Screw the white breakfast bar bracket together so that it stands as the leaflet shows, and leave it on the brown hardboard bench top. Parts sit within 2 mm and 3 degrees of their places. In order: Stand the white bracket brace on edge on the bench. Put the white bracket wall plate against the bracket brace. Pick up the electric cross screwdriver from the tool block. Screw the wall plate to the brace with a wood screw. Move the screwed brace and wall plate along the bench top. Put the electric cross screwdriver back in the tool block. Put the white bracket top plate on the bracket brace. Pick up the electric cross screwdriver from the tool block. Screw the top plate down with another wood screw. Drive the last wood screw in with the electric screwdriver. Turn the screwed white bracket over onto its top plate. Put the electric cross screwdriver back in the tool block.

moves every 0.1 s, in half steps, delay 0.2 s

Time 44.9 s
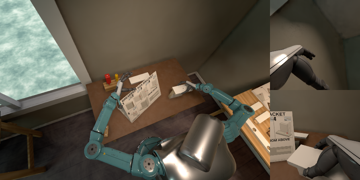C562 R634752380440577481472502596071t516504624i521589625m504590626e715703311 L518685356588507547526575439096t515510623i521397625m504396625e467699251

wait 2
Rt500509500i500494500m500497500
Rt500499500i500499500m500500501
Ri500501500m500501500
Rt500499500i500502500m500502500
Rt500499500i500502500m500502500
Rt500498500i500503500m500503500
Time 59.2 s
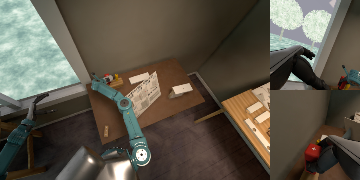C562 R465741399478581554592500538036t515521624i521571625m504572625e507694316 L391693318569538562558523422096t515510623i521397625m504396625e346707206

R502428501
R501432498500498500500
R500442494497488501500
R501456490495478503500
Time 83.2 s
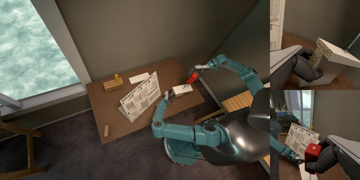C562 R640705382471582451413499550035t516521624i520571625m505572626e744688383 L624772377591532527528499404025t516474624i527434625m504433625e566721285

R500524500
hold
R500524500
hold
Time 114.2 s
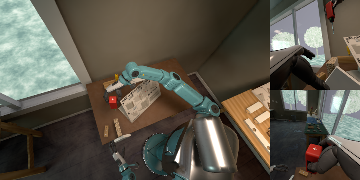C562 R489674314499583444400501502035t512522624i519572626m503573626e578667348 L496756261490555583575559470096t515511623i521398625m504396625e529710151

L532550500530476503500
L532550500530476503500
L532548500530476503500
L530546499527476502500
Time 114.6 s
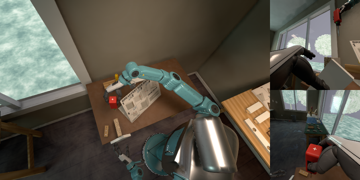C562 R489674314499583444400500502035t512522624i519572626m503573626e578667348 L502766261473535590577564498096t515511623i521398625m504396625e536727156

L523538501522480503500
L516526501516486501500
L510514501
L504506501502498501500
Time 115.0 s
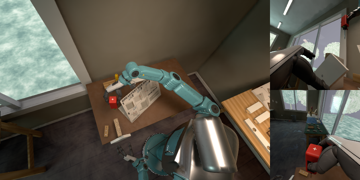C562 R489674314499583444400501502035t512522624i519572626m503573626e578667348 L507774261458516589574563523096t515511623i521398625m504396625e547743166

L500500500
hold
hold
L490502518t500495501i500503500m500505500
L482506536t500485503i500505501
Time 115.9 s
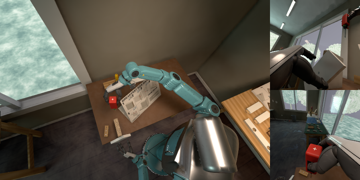C562 R489674314499583444400501502035t512522624i519572626m503573626e578667348 L504776268457515589574563524086t515502625i521403627m504400625e546747174

L490502518t500508499
Lt500511498i501490497
Lt500505499i501494497
Lt500501500i501496498
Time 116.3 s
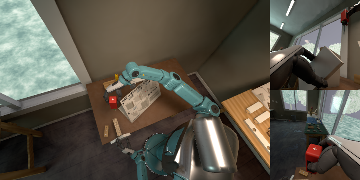C562 R489674314499583444400500502035t512522624i519572626m503573626e578667348 L502777273457516589573563524083t515502625i520406627m504402625e546749177

hold
Lt500499500i500497498
Li500494498
Lt500498500i500491498m500504500
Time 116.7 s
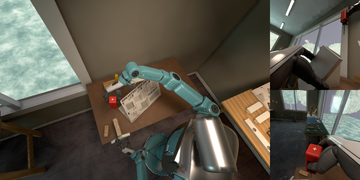C562 R489674314499583444400500502035t512522624i519572626m503573626e578667348 L502777273457516589574563524089t515506625i521404627m504401625e546749177

Lt500496500i500492498m500505500
Lt500495500m500505500
Lm500505500
Lt500496500m500501500
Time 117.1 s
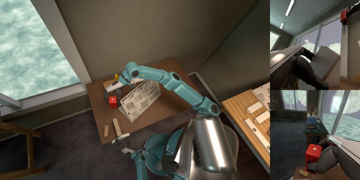C562 R489674314499583444400500502035t512522624i519572626m503573626e578667348 L502777273457516589574563524087t515503625i521397625m504405625e546749177

Lt500496500
Lt500496500
Lt500496500
Lt500496500
Lt500499500
Lt500483500i500513503m500507500
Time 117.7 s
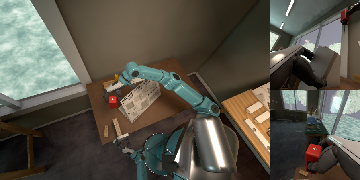C562 R489674314499583444400500502035t512522624i519572626m503573626e578667348 L502777273457516589574563524081t515496625i521396625m504406625e546749177

Lt502466495i499525504m500513499
Lt503454490i499532503m500518498
hold
Lt503454488i499531501m500519498
L500500500
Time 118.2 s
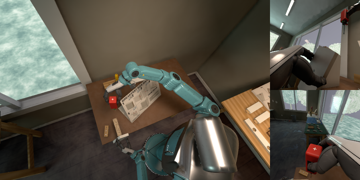C562 R489674314499583444400500502035t512522624i519572626m503573626e578667348 L502777273457516589574563524074t515493625i521401626m504407625e546749177

Lt503453488
hold
L500502500499500504500t504453488i499528501
L502502501497500510500
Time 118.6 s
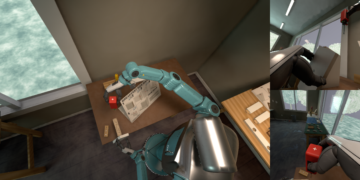C562 R489674314499583444400500502035t512522624i519572626m503573626e578667348 L502777273457516589574563524073t515493625i521403626m504408625e546749177

L502502501495500517500
L504504501492500525500
L504504501490500526500
L502504501490500526500
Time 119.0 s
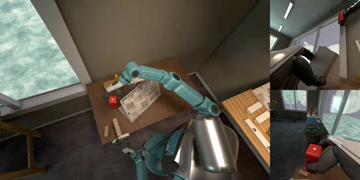C562 R489674314499583444400500502035t512522624i519572626m503573626e578667348 L502777274456515588569569523073t515493625i521403626m504408625e545749178

L502504501491500522500
L502502501495500517500
L500502500497500510500
hold
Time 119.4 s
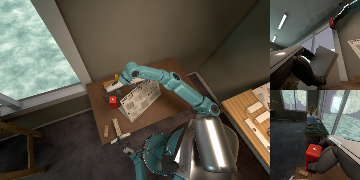C562 R489674314499583444400500502035t512522624i519572626m503573626e578667348 L503777274453513587554583517073t515493625i521403626m504408625e545750181

hold
L501502498498500508500
L503502499493500517500
L502504501490500526500
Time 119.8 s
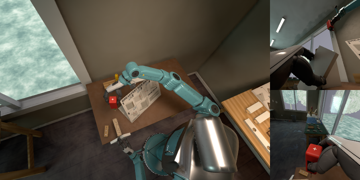C562 R489674314499583444400500502035t512522624i519572626m503573626e578667348 L503778274453512587551585516073t515493625i521403626m504408625e545750181

L502506501488500532500
L502506501487500536500
L502506501485500535500
L502506501485500535500
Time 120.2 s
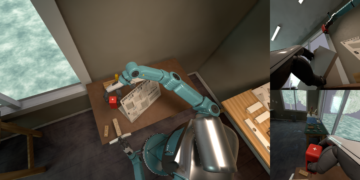C562 R489674314499583444400500502035t512522624i519572626m503573626e578667348 L503778274451509587533594509073t515493625i521403626m504408625e543750184

L502506501487500536500e484496516
L500506500486500538500i500527501
L500506500486500538500
L500504500485500535500
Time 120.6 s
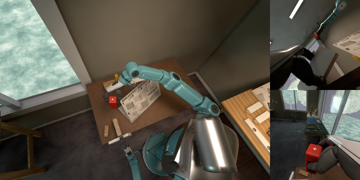C562 R489674314499583444400500502035t512522624i519572626m503573626e578667348 L503779274449505586507600499073t515493625i521403626m504408625e541750187

L500504500485500535500
L498504499487500536500
L498504499487500536500
L498504499485500535500
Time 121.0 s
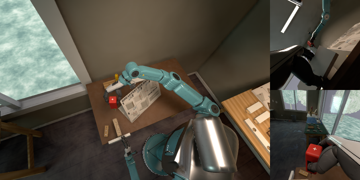C562 R489674314499583444400501502035t512522624i519572626m503573626e578667348 L503780274448501585484598489073t515493625i521403626m504408625e539749188

L498504499485500535500
L498504499484500537500
L498504499484500537500
L498504499485500535500
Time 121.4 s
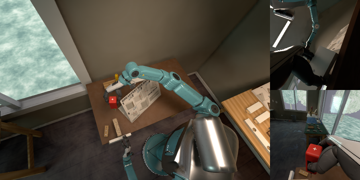C562 R489674314499583444400500502035t512522624i519572626m503573626e578667348 L503781274448495586456587478073t515493625i521403626m504408625e536748190

L496504499487500536500
L496502499487500536500
L496502499485500535500
L496502499484500537500
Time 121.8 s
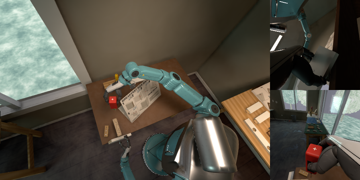C562 R489674314499583444400500502035t512522624i519572626m503573626e578667348 L502782274450490586435570470073t516493625i521403626m504408625e533746190

L496502499484502537500
L496502499485502535500e479478487
L496502499485500535500
L494500498485500535500
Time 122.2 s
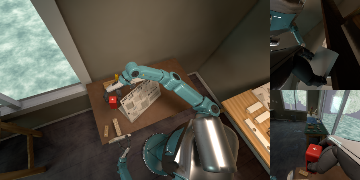C562 R489674314499583444400501502035t512522624i519572626m503573626e578667348 L501783273454487588419546464073t516493625i521403626m505408625e529742187

L495500496484500537500
L495500496486500538500
L494500498487500536500
L494498498485500535500
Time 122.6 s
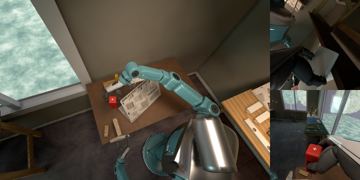C562 R489674314499583444400501502035t512522624i519572626m503573626e578667348 L501783273457485589410519460073t516493625i521403626m505408625e526738183

L494498498485500535500
L496498499485500535500
L497498497485500533500
L497498497490500526500
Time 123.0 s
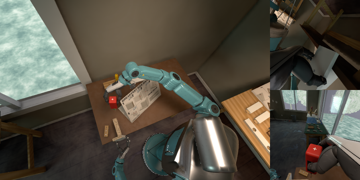C562 R489674314499583444400501502035t512522624i519572626m503573626e578667348 L500784273462483591409491460073t516493625i521403626m505408625e524734179

L496498499492500518500
L498498499494500511500
hold
Lt502453488i499526501
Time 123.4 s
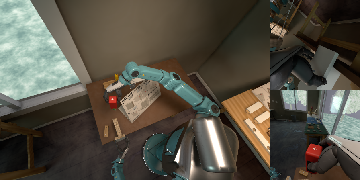C562 R489674314499583444400501502035t512522624i519572626m503573626e578667348 L499783272464483592412472461073t516493625i521403626m505408625e523732176

hold
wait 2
L499486502493500496500
L498472506483500493500
L496460511476502490500
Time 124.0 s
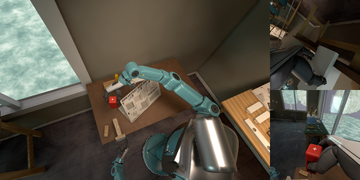C562 R489674314499583444400501502035t512522624i519572626m503573626e578667348 L499783272465484592412471461073t516493625i521403626m505408625e523732176

L496456513472502489500
L496452511470500488500
L498452508468500488500e465426491
L499454504469500486500
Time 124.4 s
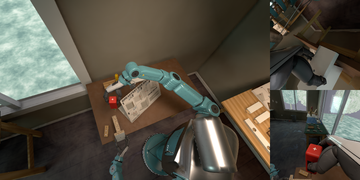C562 R489674314499583444400501502035t512522624i519572626m503573626e578667348 L498775275464506593410471467073t516493625i521403626m505408625e517719171

L498454499471500486500
L501456496471502486500
L501458496470502488500
L501460496470500488500
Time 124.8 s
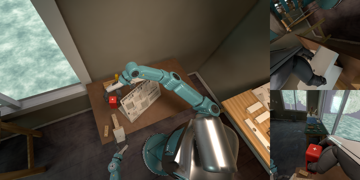C562 R489674314499583444400501502035t512522624i519572626m503573626e578667348 L498766275466530589407473474073t516493625i521403626m505408625e511704170

L501462496469500486500
L501464496469500486500
L500466500469500486500
L499468504470500488500
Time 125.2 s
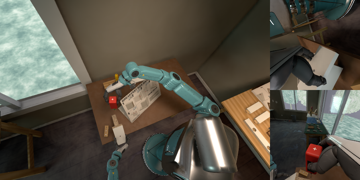C562 R489674314499583444400501502035t512522624i519572626m503573626e578667348 L499760274469549582405475479073t515493625i521403626m504408625e508693173

L496470507470500488500e485454541
L494474513468500488500t502453488i500525502e485464546
L491476520469500486500e484472558
L488480530471498486500e483478568
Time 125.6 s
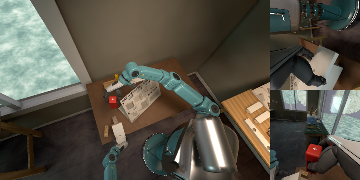C562 R489674314499583444400500502035t512522624i519572626m503573626e578667348 L498755274474568568403479484073t515493625i521403626m504408625e505681180

L486484538470498488500e485476579
L483486541470500488500
L482488545470500488500
L484492543472500489500
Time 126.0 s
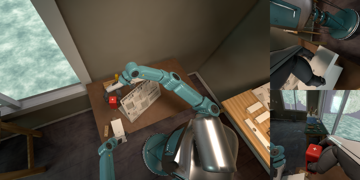C562 R489674314499583444400501502035t512522624i519572626m503573626e578667348 L496751280481584551402485488073t513493625i522403626m505408625e501676193

L485496541476500490500t505453488i499525501m499520498
L487498534479500493500
L489496528483500495500
L490496526485500495500
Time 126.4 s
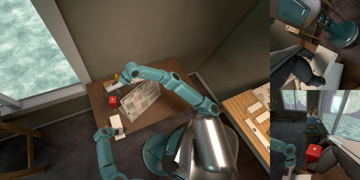C562 R489674314499583444400501502035t512522624i519572626m503573626e578667348 L493751288489594533401491491073t513493625i521403626m505408626e501674213

L490496526485500495500
L490500524487500496500
L493500523489498496500
L498498514492498498500
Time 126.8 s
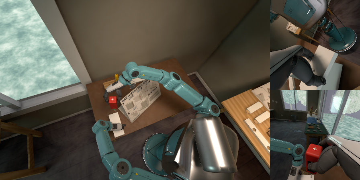C562 R489674314499583444400501502035t512522624i519572626m503573626e578667348 L491751293493598521400495492073t514493625i521403626m504408626e504678228

hold
hold
Lt505453488m500519498
hold
